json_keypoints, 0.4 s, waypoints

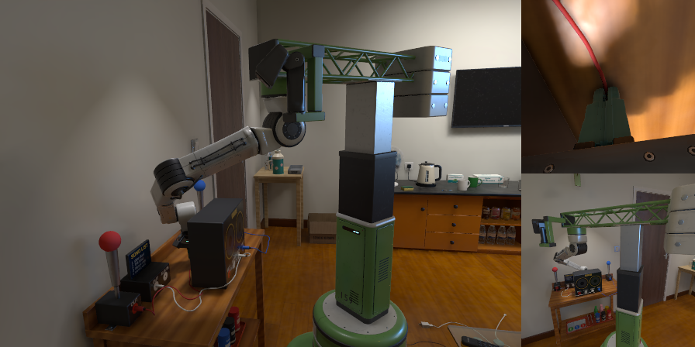R 532 -361 775, -10 -10 -99, 71 -70 0, 3. Base. Camera 940 788 1376, -54 -82 -20, -83 55 -3
{"arm": {"points": [543.7, -349.3, 894.1, 524.0, -353.2, 775.2, 540.5, -369.5, 775.2]}, "base": [0.0, 0.0, 0.000]}

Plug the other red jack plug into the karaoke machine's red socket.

{"arm": {"points": [566.6, -342.4, 894.7, 538.0, -337.5, 775.8, 572.2, -371.3, 775.9]}, "base": [0.1, -0.1, 0.000]}
